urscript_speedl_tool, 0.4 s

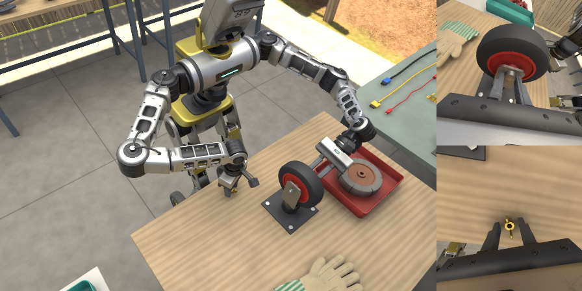R 73 904 548, 0 100 -1, -52 0 -85, 38. L 309 770 515, -70 56 -45, -61 -13 78, 23. Base. Camera 918, 2 77 63, 100 -3 0

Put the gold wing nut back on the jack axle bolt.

speedl(in_tool([0.000, -0.001, 0.001, 0.00, 0.00, 0.00]), a=5) # right
rq_move(249) # right
speedl(in_tool([0.000, 0.000, 0.000, 0.00, 0.00, 0.00]), a=5) # left
rq_move(255) # left
set_base([0.000, 0.000, 0.000])
